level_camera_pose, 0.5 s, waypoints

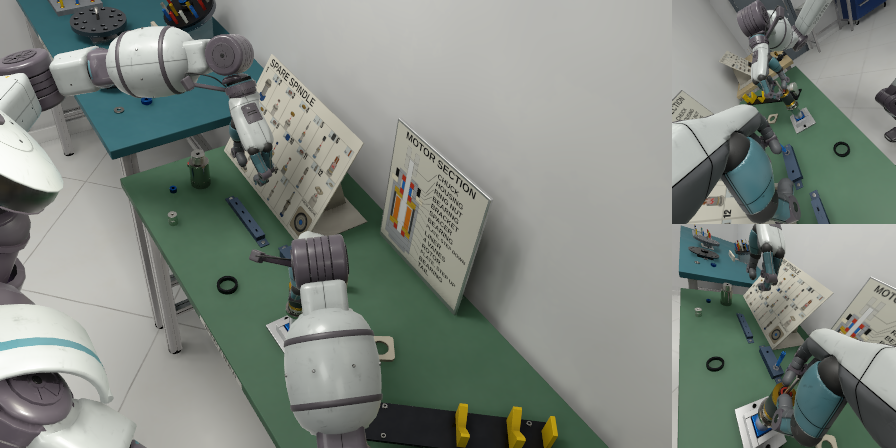R -7 972 814, -16 98 6, 22 -3 98, 6, tips 24 38 134, 27 73 136, 9 55 79. L -122 922 1075, -1 100 -1, -58 0 81, 26, tips 24 -26 133, 25 -90 136, 8 -55 93. Base. Camera 1143, 5 70 71, 100 -7 0
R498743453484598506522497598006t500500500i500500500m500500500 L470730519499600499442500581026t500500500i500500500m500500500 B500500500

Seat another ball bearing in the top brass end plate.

R498743453483598507521497598000t501505498i501494497 L469730519499600499442500581027
